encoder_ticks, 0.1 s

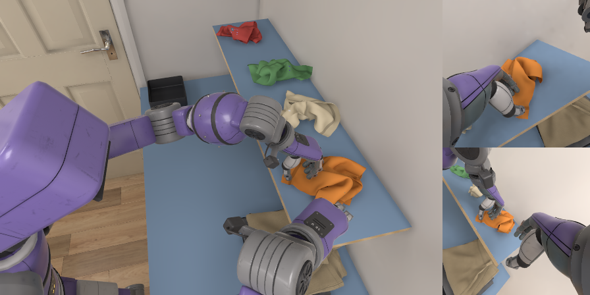R joints 100 33 -43 101 60 -84 24, 585 -76 1195, 22 13 -97, 84 47 25, 55, tips 14 12 124, 21 82 125, 4 82 125, -13 82 121. L joints 103 23 -53 81 47 -91 38, 645 93 1120, 2 -1 -100, -100 8 -2, 34, tips 15 -22 125, 21 -71 125, 4 -71 126, -12 -72 122. Torso joints 451. Base. Camera 384 -259 1700, 13 64 -76, 97 -23 -3
3187,2421,1553,3197,2727,1097,2324,55,14,12,124,21,82,125,4,82,125,-13,82,121,3218,2310,1442,2964,2583,1017,2485,34,15,-22,125,21,-71,125,4,-71,126,-12,-72,122,451,0,0,2048

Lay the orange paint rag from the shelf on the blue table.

3187,2421,1553,3197,2727,1098,2323,55,15,12,124,21,82,125,4,82,125,-13,82,121,3210,2312,1441,2968,2579,1022,2486,34,15,-22,124,21,-71,126,4,-71,126,-12,-72,122,451,0,0,2048
